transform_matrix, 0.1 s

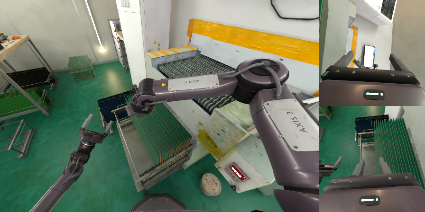R 557 120 883, 59 32 -74, 47 -88 0, 44. L 513 304 853, 75 -43 50, -26 51 82, 110. Base. Head -2 44. Camera 136 0 1320, 71 -2 -70, -3 -100 0
right matrix: 0.655 0.471 0.591 0.557 0.348 -0.882 0.317 0.120 0.671 -0.002 -0.741 0.883; gripper: 0.044
left matrix: 0.609 -0.257 0.750 0.513 0.745 0.510 -0.430 0.304 -0.272 0.821 0.502 0.853; gripper: 0.110
base: 0.000 0.000 0.000
head: -0.030 0.771

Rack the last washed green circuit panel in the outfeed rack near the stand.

right matrix: 0.660 0.466 0.589 0.520 0.351 -0.885 0.307 0.106 0.664 0.004 -0.748 0.913; gripper: 0.079
left matrix: 0.609 -0.257 0.751 0.513 0.745 0.510 -0.430 0.304 -0.273 0.821 0.502 0.853
